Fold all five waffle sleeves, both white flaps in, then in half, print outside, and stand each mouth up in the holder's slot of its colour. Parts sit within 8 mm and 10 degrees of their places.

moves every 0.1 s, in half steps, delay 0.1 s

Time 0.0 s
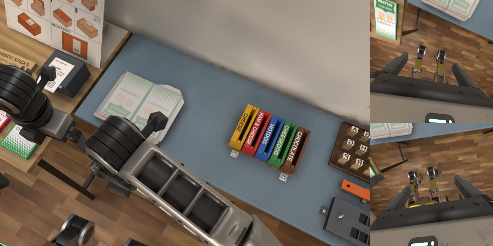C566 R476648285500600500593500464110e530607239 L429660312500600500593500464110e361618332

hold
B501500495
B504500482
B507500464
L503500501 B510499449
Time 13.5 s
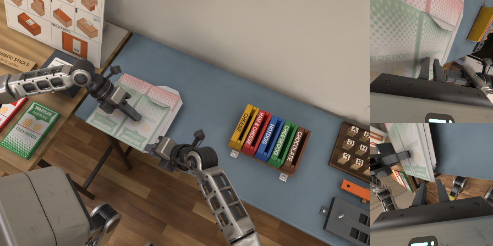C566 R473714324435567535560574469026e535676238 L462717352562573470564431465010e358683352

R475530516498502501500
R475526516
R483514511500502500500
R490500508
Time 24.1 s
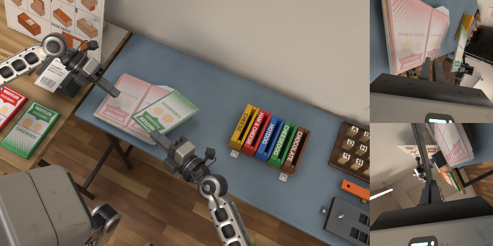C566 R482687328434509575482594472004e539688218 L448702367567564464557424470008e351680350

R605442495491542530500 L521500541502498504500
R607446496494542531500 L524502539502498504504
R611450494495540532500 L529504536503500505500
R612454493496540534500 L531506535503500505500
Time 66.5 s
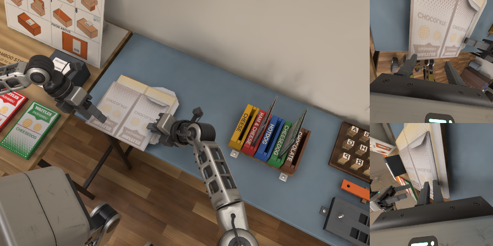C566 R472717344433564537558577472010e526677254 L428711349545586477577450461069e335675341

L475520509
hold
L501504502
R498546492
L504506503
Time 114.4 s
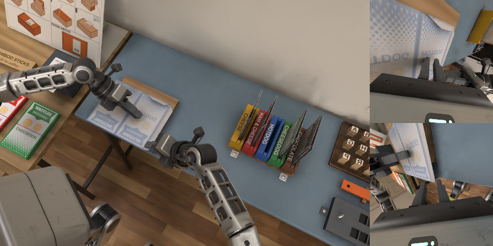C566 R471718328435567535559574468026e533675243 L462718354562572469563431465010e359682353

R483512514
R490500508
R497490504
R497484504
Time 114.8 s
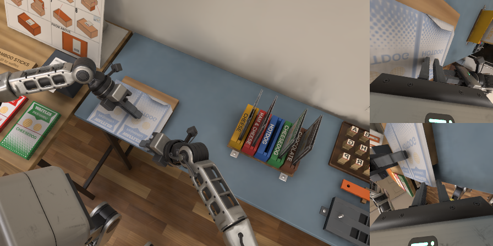C566 R468719330435567535559574468026e532675245 L462718354562572469563431465010e359682353

R496484505500500500500
R499486510
R504490516
R512494530
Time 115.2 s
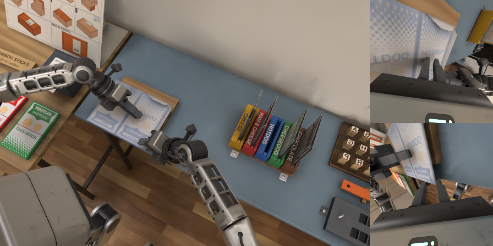C566 R468717330435567535559574468027e532674246 L462718354562572469563431465010e359682353

R517496543
R521496550
R522496552501500502495
R516498546
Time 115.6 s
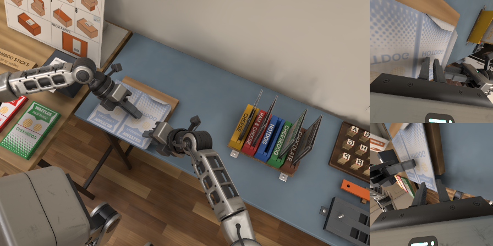C566 R472716338435568534560573468027e528676252 L462718354562572469563431465010e359682353

R509502536501502502494 L497540495
R500506525e488500516
R493508516500500500495e491500512
R490512510e492500511
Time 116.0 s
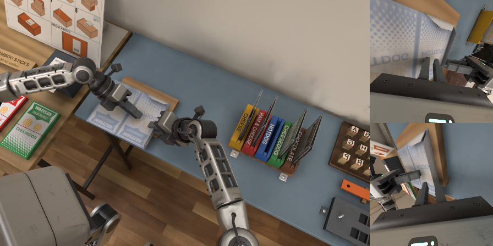C566 R473715344435567535559574468012e525676256 L462718354562572469564431465010e359681353

R490516508
R494526501
R495540496 L498536496
R498544492 L499520498
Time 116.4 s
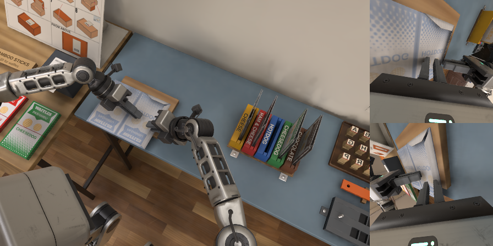C566 R472717345435567536559574469011e525677256 L462718355562572469564431465010e359682353

R499548489 L498500501
R498548488495500498500 L488484507e498486501
L470472512500502504520e482482496
L449470503502500508500e465478490
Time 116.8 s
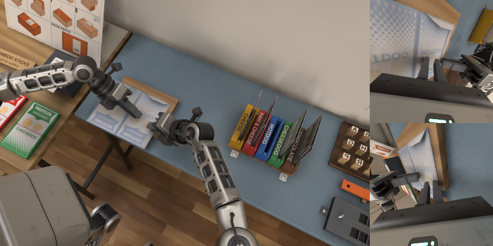C566 R472718345434565538558576471009e526678255 L460716355559574469566433465015e358679353

L429478491506500515523
L416484485510500518500
L411488483510502518516
L408496487507502517500
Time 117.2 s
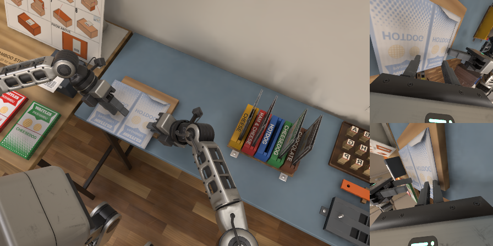C566 R472718345434564539558576471009e526678254 L444711353552581473572442462067e346675348

L411506492506500515500
L429518500503500510500
L451528506
L476522506
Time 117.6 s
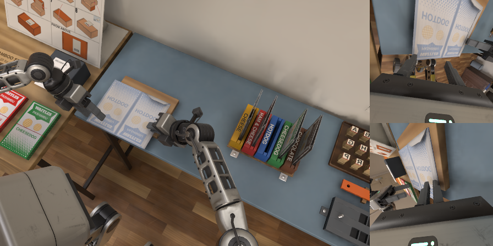C566 R472718345434564539558576471009e526678254 L427712352544586477576450459069e335674341

L493508504
hold
hold
R498540492 L508516498500498500500
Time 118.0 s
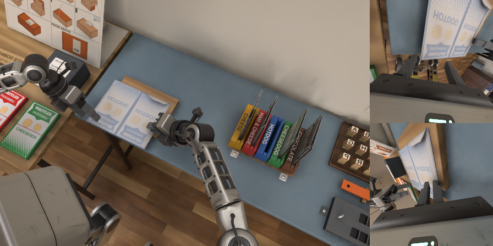C566 R472718345434564539558577471009e526678254 L425714352544586476576450459069e334674340

R497534495 L514530492500496500500
R497532495 L518528490
L518516490
L511502496
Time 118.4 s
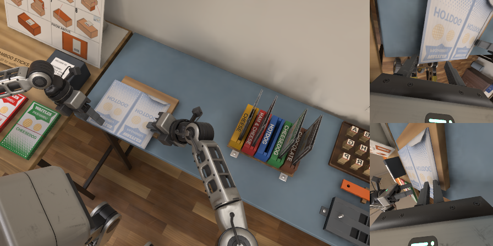C566 R472718345434565538558576470010e526678255 L428719350545586477577450461069e335675341

L506488499
L504472500497498495500
L508460498494500489500
L515444494492500486500
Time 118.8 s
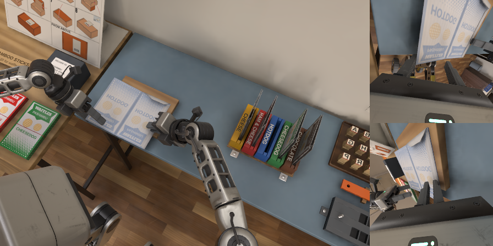C566 R472718345434565538558576470010e526678255 L430713349548584476575446462070e335675341

L525430491491500484500
L537426484492500486500
L548430480493500488492
Re497506504 L555446476493500488500e532488521
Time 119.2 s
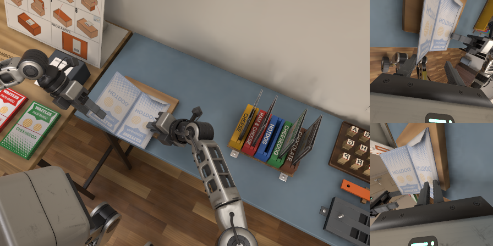C566 R472718345434565538558576470010e526678255 L437698346556578471569437465062e339673344

L559464474492500486488
L560482472491500484500
L561498471493500483488
L561514473494500485500
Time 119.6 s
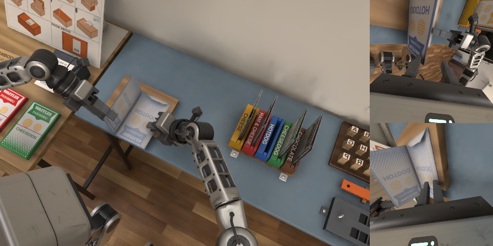C566 R472718345434565538558576470010e526677255 L449692339564569467562428469038e345673348

L560528476492500486488
L556540481493500488500
L550546491495500491491
L530554518
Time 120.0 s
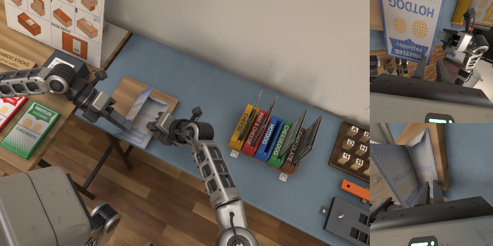C566 R472718345434565538558576470010e526677255 L461700335570562464555422472017e352677351

L507560546499500498492
L492554564
R497530495 L485542568500500500491
R496514500 L483532560
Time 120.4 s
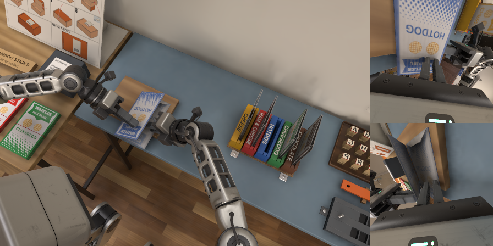C566 R472718345434565537558576470010e526677255 L461711347570561464555421472000e352681351

R496500505 L486528544
R498492505 L491518525
R509486495
R529482461504498507500 L500504500
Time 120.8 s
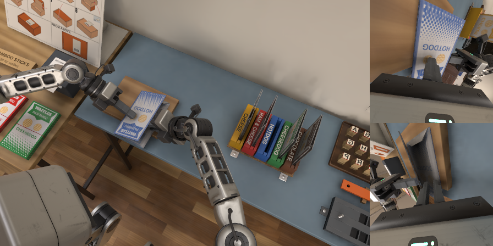C566 R472716345435567535559574468012e525676256 L459714353570561464555421472000e352682350

R542482431506496515513 L504510498
R526490431511496524500 L507514496e503498501
R499494448514496529523 L506518494e503500501
R482502460515498531500 L503530496e503502501
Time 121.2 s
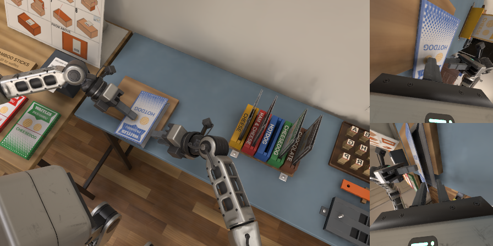C566 R476713332424553538547585476037e534682241 L460716352570561464555421472000e352682350

R476504470516500532513 L498542496e499512498
R475506484516500532500 L496542497e499510498
R477510496515500531500 L495548496e499512498
R488510502509500520500
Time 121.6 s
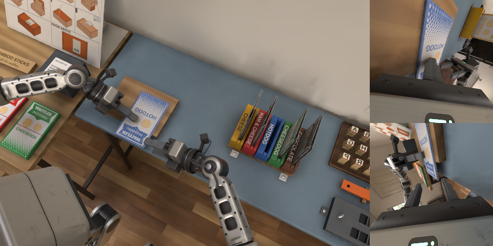C566 R471713328415529543526596487050e533696234 L460718352573559464552419472000e352683350

L495546496
R502502504500500500500
hold
R498504505 L495544496
R481508515e486522512 L496530497
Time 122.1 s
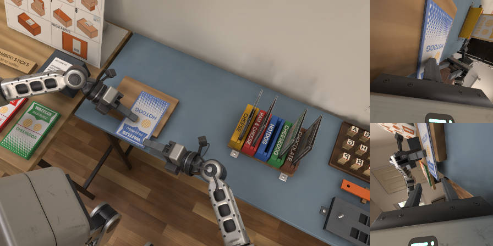C566 R471714328414526544523597488050e533698234 L460719352573558464551419472000e351684350

R461512524500502500500 L499516498
R458514523 L500504500
R467508518500500500460 L498490501
R481500511500500500460 L491472505
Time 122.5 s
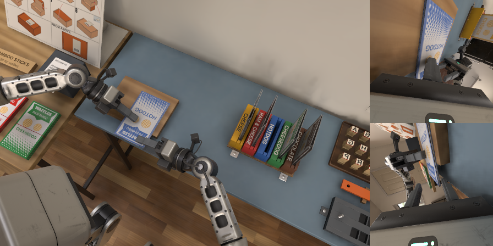C566 R463716332414526545523597488050e529702239 L460718352571560464554420472000e352683350

R489492506500500500460 L486458508
R496494502500500500486 L489470504
R500502500
hold
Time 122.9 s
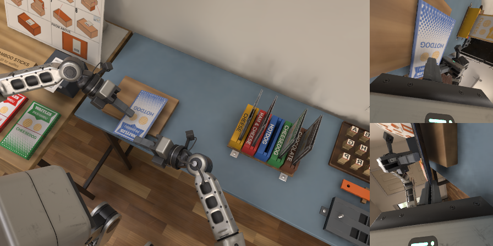C566 R461715333414526544523597489004e529701240 L458712353570562464555421472000e351681350

L501500502
hold
L500500500
hold
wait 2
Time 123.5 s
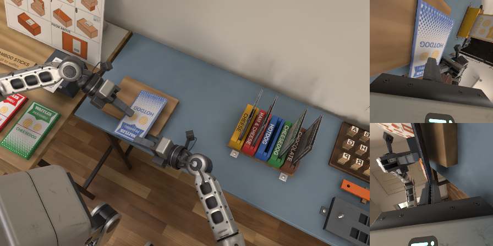C566 R461715333414525545523597489004e529702239 L458712353570562464555421472000e351681350

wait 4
R501480497496504502500 L464482518
R502452495497508506500 L430460534501500502510
R510418492501514513500 L425446530505500509500
R520400491501520518500 L441442514510500518517
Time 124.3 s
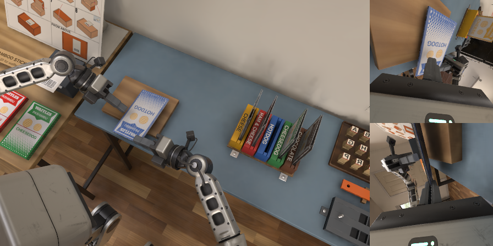C566 R462708332415523548519597487004e531699237 L448706358570563465556422472010e344678347

R533392489500524521500 L449438507511500524500
R540392489500526521500e527456458 L449438507511500524510
R552398490501526522500e525454454 L449438507511500524500
R559402490499528523500e520462453 L451440506511502524510
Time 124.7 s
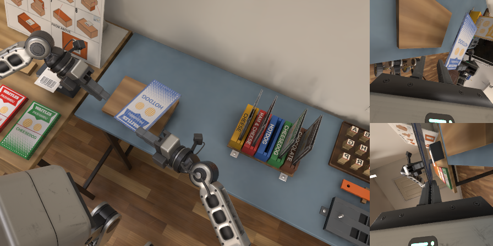C566 R469685330423511563502599485004e537689227 L437693360558575470567434466030e343673346

R566408491499530523500e516464450 L462450505513502523500
R571412493500532525500e513462449 L473466506512500521500
R578416493501532527500e510464449 L486482503506500515500
R585420492502532529500e508464448
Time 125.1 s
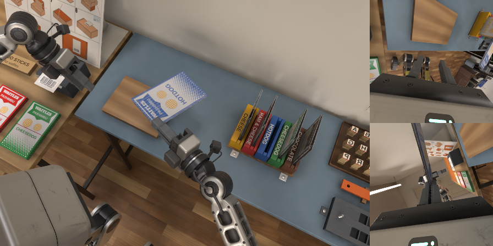C566 R484665328438498579480597487004e540681216 L429683361546586477577449461040e346668348

R589424492501534531500e505464451
R594430492501534534500e503464455
R599436493501534538500e501466456
R604442493502534540500e499462462
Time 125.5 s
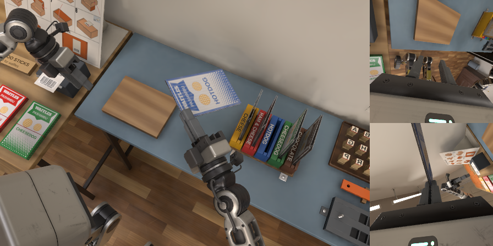C566 R504649326462486591455589495004e540673207 L429683361544587477577450461040e346668348

R608452493502532545500e496462468
R611460494503532546500e495468475
R607476496502532549500e496472480
R604492498500530550500e496476489
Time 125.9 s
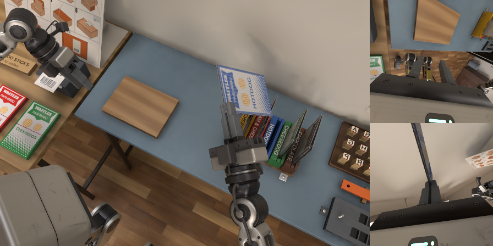C566 R527640325491476597429569511004e539666201 L429683361544587477577450461040e346668348

R598506500501528552500e498486496
R593522503499528553500e500494504
R584544506497526552500e501500511
R574562509496526550500e502498515
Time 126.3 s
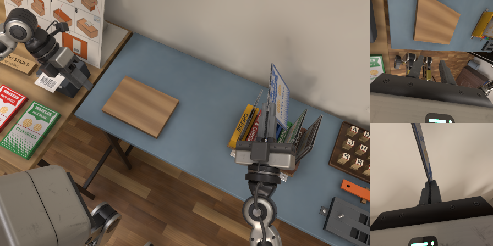C566 R548642325521478595412537528004e539665201 L429683361544587477577450461040e346668348

R560584513493524550500e503506521
R546594513492522548500
R532586512492518539500
R516562509493512524500
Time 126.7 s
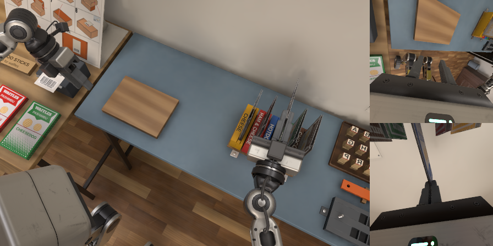C566 R560660327542494590410506543004e540667206 L429683361544587477577450461040e346669348

R505532504495506512500
R501512502
hold
hold
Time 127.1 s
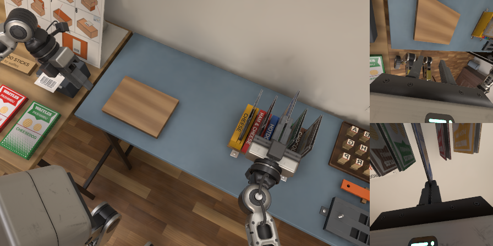C566 R561666328546500589411500546004e540667207 L429683361544587477577450461040e346669348

hold
hold
R499498498
R499496498
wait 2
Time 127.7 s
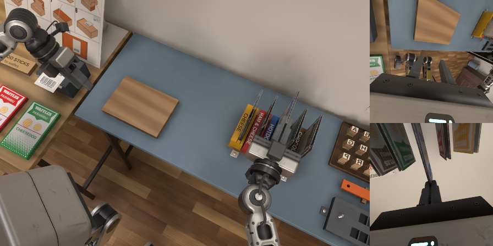C566 R561666328546500589411500546004e540667207 L429683361544587477577450461040e346669348

hold
R498510496504500498500
R496518493505500497500
R497528495506500499500
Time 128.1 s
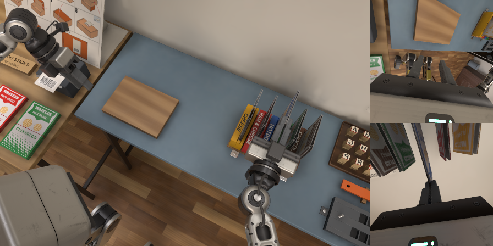C566 R561668327546498589411500546004e540669206 L429683361544587477577450461040e346669348

R499534498
R500542500500500500500
R500546500
R500542500
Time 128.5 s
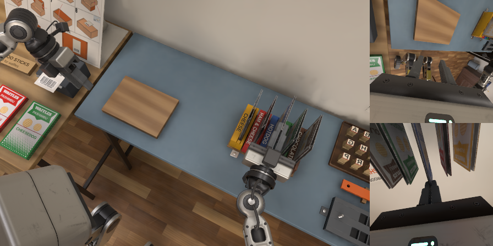C566 R561676327546497589411500546004e540674206 L429683361544587477577450461040e346669348

R500534500
R500520500
R500510500500500500518
hold
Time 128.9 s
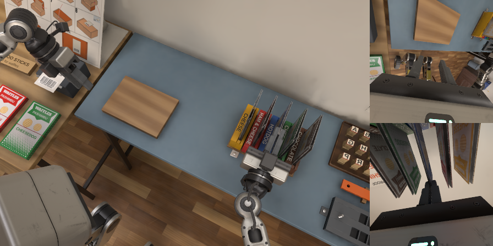C566 R561681327546497589411500546021e540677206 L429683361544587477577450461040e346669348

hold
hold
hold
hold
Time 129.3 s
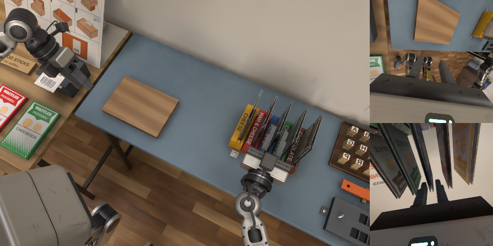C566 R561681327546497589411500546022e540677206 L429683361544587477577450461040e346669348

hold
hold
R497478495
R492456486
R484442468
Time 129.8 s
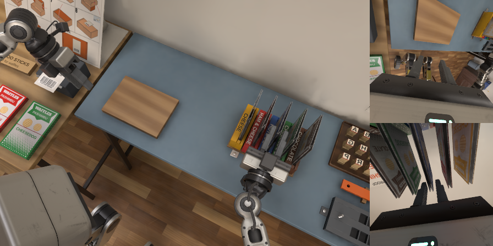C566 R560678326546497589411500546022e540675205 L429683361544587477577450461040e346669348

R475440450
R466446434
R463458429
R469472440
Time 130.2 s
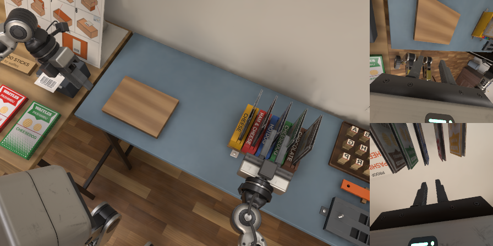C566 R554666314546497589411500546022e538670192 L429683361544587477577450461040e346669348

R479484457
R488494479
R496498493
hold
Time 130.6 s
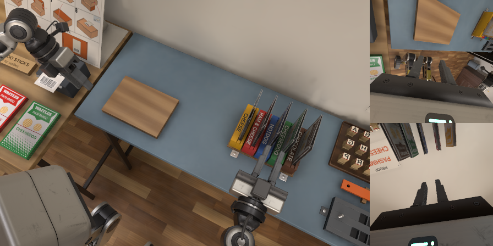C566 R550663307546497589411500546022e536670187 L429683361544587477577450461040e346669348

hold
hold
hold
hold
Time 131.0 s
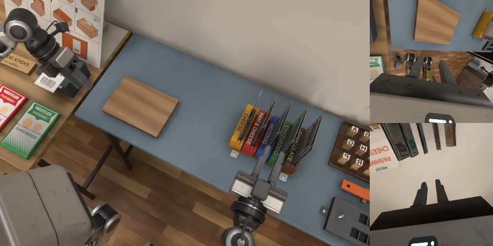C566 R550663307546497589411500546022e536670187 L429683361544587477577450461040e346669348

hold
hold
hold
hold
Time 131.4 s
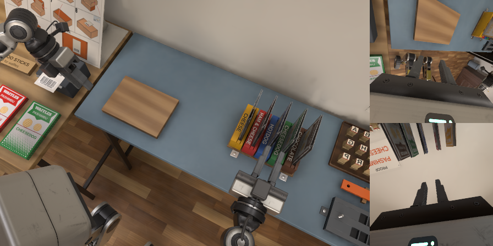C566 R550663307546497589411500546022e536670187 L429683361544587477577450461040e346669348

done
